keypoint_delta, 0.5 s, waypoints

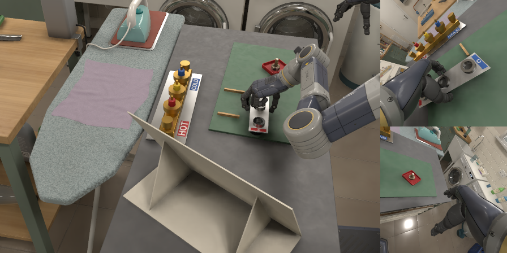R 562 693 1293, 0 100 0, -67 0 74, 96, tips 15 -12 123, 21 106 124, 4 106 125, -13 107 122, -28 104 102. L 246 854 1043, -4 100 0, 99 4 -16, 61, tips 15 -9 125, 24 -85 126, 6 -84 125, -10 -40 66, -21 -39 59. Base. Camera 893, 2 67 74, 100 -3 0

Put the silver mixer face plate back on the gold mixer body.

R500500500 L500500500494500501506500499t500498500i500507500m500503500r500500499l501500500 B500500500
